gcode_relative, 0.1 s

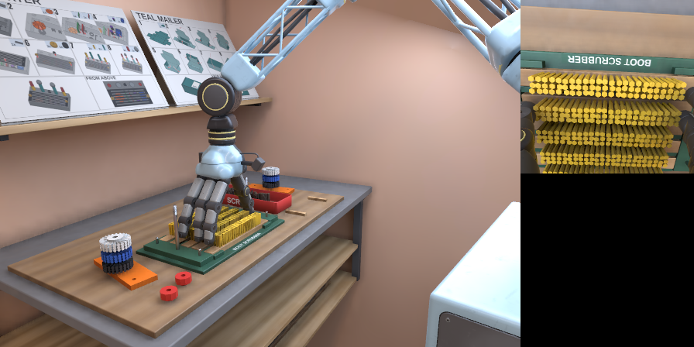R 704 0 61, 0 1 -100, -17 99 1, 152, tips 0 -93 175, 30 95 175, 0 91 176, -30 109 168. Camera 67 575 376, 66 -72 -24, -74 -67 -2

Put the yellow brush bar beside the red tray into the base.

G91 G1 X0.2 Y0.2 Z0.9
M100 (thumb) 0.0 -1.0 -0.6
M100 (index) 0.0 1.0 0.0
M100 (ring) 0.0 1.3 -0.5
